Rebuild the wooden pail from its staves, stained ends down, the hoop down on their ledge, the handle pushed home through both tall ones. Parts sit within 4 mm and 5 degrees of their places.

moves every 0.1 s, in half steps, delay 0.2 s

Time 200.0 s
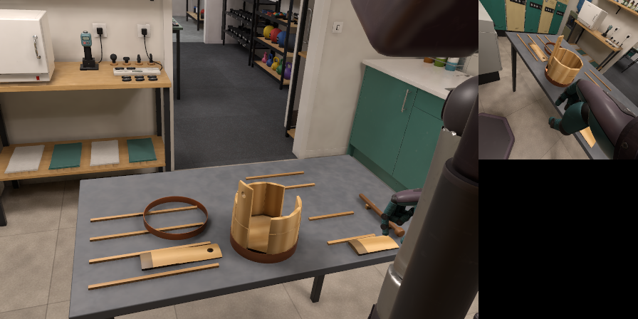C528 R598632423481597484423495563015t515526625i515568626m506543574r490540566l479539560e580537364

R515530545494514507500t500495500
R524550574491524512500i500504500
R530562592490530516500
R536570604487534517500
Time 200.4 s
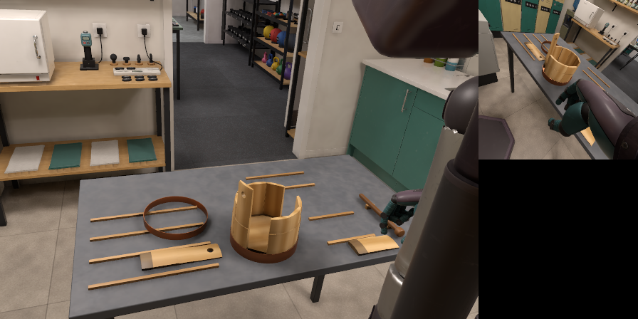C528 R599635427478596483426495567020t515522625i515571626m506543574r490540566l479539560e582538367

R537572606487534517500
R537574608487536517500
R535574606487536517500
R535576606487536517500
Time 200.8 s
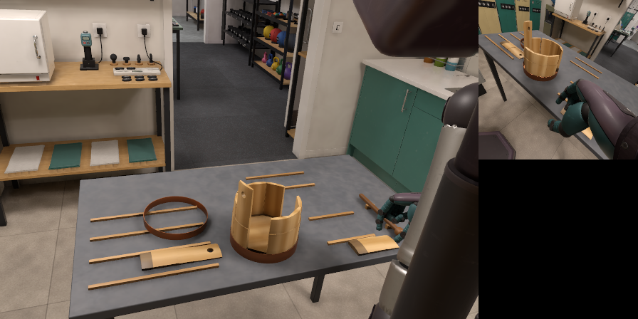C528 R605646444466592481440494579022t515521625i515572626m506543574r490540566l479539560e592545384

R534576603487536517500
R531574597489534518500
R528572584490532516500
R522564561493524511500
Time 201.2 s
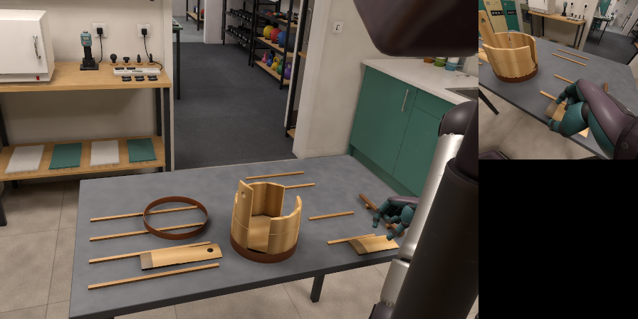C528 R611660464451585482459496591022t515521625i515572626m506543574r490540566l479539560e604560402

R513554536496518507500
R506534518
hold
R500506500
